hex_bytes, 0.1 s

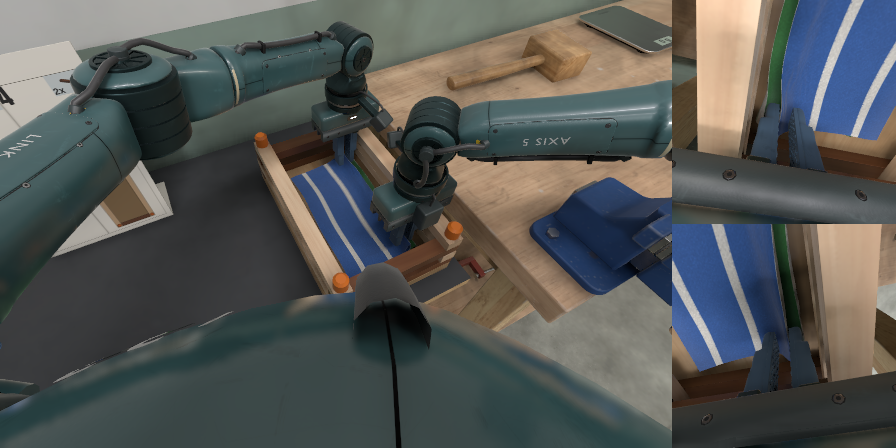R 108 454 302, -1 100 -1, 89 1 46, 12. L 16 455 489, 0 100 0, -89 0 -46, 12. Base. Head 7 54. Camera 503, 0 81 58, 100 0 0

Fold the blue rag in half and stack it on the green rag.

800800800800800800D80800800800800800800D7B800800800800800
